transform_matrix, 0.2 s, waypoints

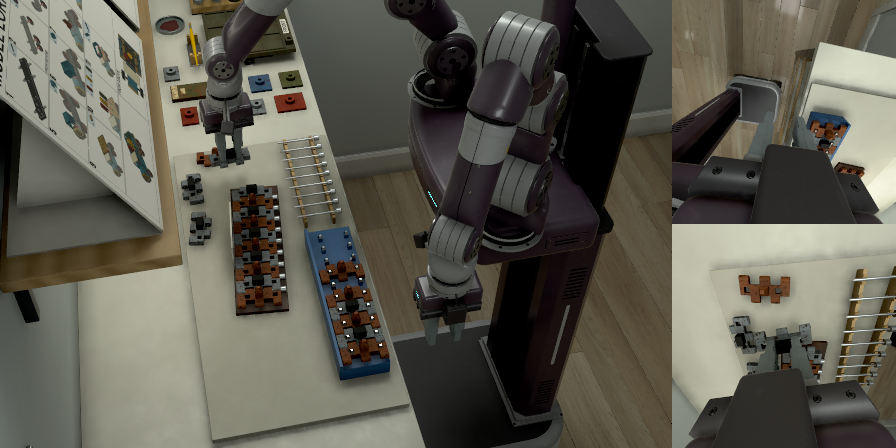R 487 -206 96, 2 0 -100, -99 -10 -2, 21. L 220 354 144, 0 -1 -100, 100 -1 0, 30. Base. Camera 577 1196 1331, -15 -68 -72, -98 22 0
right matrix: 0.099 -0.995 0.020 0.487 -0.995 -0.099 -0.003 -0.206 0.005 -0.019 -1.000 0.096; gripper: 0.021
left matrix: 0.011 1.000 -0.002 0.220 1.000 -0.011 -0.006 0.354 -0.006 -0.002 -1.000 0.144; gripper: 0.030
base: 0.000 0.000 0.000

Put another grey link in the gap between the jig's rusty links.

right matrix: 0.409 -0.912 0.008 0.471 -0.912 -0.409 0.003 -0.168 0.000 -0.008 -1.000 0.110; gripper: 0.000
left matrix: 0.011 1.000 -0.001 0.219 1.000 -0.011 -0.006 0.355 -0.006 -0.001 -1.000 0.144
